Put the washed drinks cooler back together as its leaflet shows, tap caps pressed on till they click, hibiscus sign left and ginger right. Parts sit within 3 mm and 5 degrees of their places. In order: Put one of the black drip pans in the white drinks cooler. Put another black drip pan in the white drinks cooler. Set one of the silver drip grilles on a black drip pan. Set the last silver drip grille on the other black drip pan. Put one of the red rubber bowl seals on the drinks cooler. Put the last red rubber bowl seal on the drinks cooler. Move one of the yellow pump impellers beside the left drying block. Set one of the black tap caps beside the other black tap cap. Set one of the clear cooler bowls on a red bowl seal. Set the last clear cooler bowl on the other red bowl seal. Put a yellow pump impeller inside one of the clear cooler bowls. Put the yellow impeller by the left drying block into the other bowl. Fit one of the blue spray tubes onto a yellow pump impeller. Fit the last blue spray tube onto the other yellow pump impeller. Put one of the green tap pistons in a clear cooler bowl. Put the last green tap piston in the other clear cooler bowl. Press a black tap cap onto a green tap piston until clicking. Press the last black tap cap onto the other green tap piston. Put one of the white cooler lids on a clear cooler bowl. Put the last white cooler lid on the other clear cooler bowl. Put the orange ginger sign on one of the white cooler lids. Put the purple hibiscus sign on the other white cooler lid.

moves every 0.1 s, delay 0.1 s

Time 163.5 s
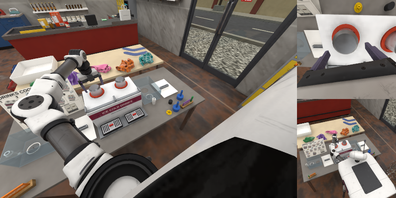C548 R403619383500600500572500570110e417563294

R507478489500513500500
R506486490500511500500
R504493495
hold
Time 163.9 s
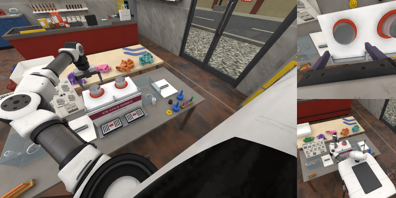C548 R406610380500600500582500557110e416558290

hold
hold
hold
B501500500
B509500500
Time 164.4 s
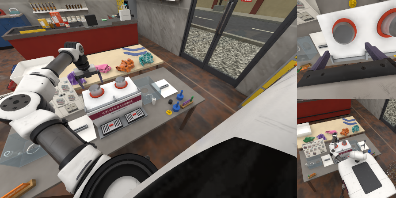C548 R406610380500600500582500557110e415557290

B523500500
R499502501 B539500500
B551501500
B557501500
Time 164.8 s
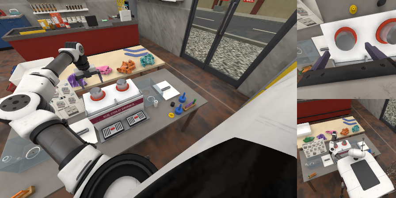C548 R406610380500600500582500557110e417557288

B557501500
B551500500
B539500500
B523500500
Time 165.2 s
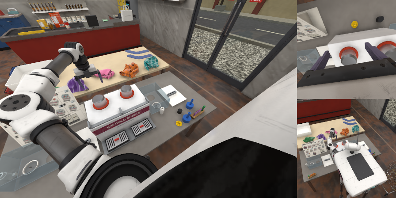C548 R406611379500600499582500557110e417557288

hold
hold
hold
hold
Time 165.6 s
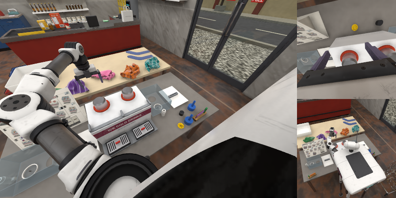C548 R406610380500600500582500557110e415558291

hold
hold
hold
R501507498500502500500
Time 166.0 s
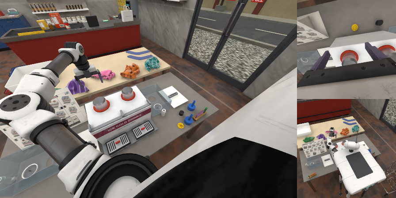C548 R406610380500600500582500557110e415557290

R502515497500504500500
R501519496500504500500
R500516497500504500500
R500510499500503500500
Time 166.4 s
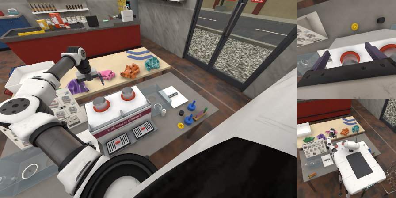C548 R406616378500600500585500553110e414560289

hold
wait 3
R500500500
R500500499
hold
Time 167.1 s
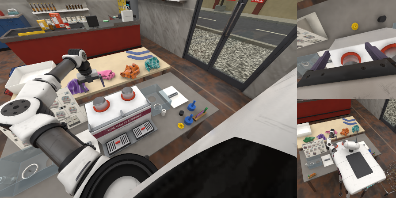C548 R406618378500600500586500551110e414561288

R500500499
hold
hold
R504507505501489501460
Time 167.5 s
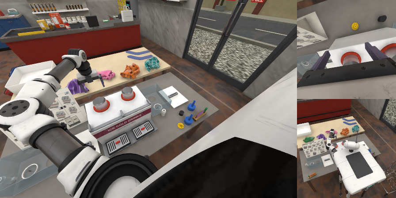C548 R406618378500600500586500552110e414561288

R508514511502477501460
R509517513503470502460
R507515512503468502500
R507513511503467503460
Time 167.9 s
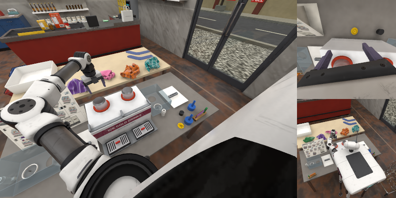C548 R409623382497600502564501577088e414562290

R507512510502467503460
R506512509502467503460
R505511509502467503500
R505512508501467503500
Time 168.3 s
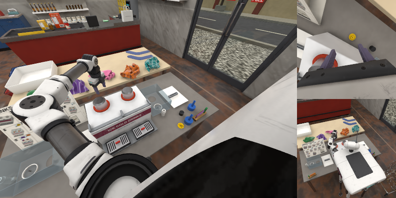C548 R412628386492600502522500598064e417563294

R506512508501467503500
R505512507500467503500
R505512507500467503500
R505513506500467503500
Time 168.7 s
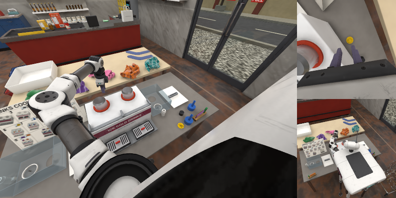C548 R414633389488599496474500597030e421565300

R505513506499467503500
R505514506499466503500
R506517506499467502500
R505520505498469502500
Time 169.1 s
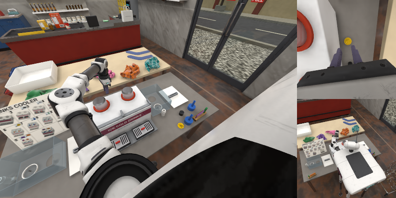C548 R416639392487598488432500573030e427568308

R504521504498473502500
R503522502499483501500
R501522501
R500528500
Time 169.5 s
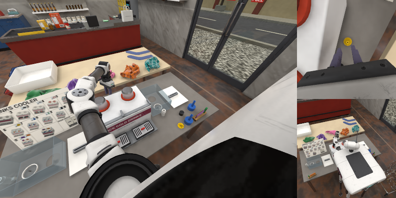C548 R418648393490598481412500548030e434575315

R499535500
R499539501
R500538501
R501531501
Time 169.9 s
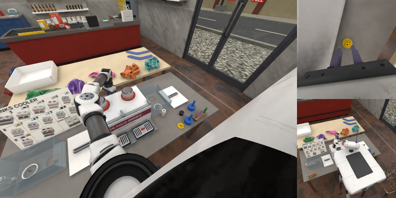C548 R418663393490598481412500548030e436583316

R500523500
R500512500
hold
hold
